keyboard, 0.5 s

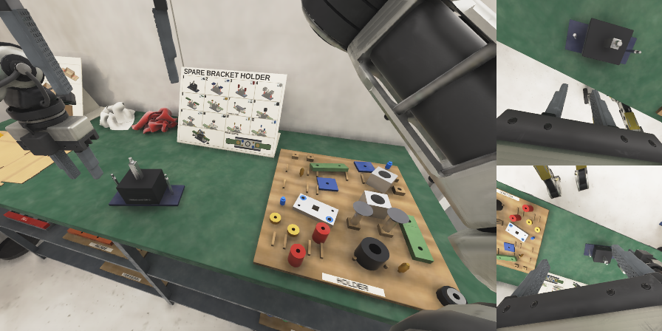R -154 66 244, 0 100 0, -94 0 -34, 110. L -353 278 306, 0 100 -1, 100 0 0, 40. Base. Head -20 40. Camera 1257, 0 65 76, 100 0 0

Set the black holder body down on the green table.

L> d38 w79
